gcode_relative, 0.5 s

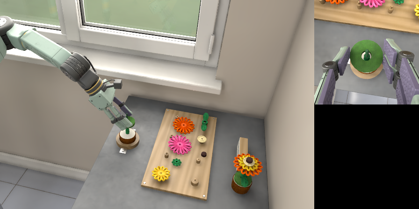R 720 124 114, 61 -6 -79, -10 -99 0, 52. Base. Camera 784 -655 822, 4 77 -64, 100 -2 4

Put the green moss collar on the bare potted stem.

G91 G1 X-0.9 Y0.3 Z-37.4 A0.0 B0.0 C0.0 S47.6
